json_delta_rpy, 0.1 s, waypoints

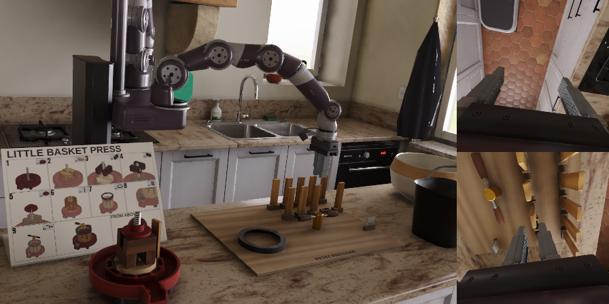R 541 -419 170, 0 0 -100, 2 100 0, 22. L 191 416 353, 0 0 -100, 0 100 0, 94. Base. Camera -546 -1574 623, 50 82 -26, 86 -50 10

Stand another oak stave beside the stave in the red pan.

{"right": {"position": {"x": -1.4, "y": 1.2, "z": -39.6}}, "left": {"position": {"x": 0.1, "y": -0.3, "z": 0.0}}, "base": {"forward": 0.2, "left": 0.0, "turn_left": 0.0}}
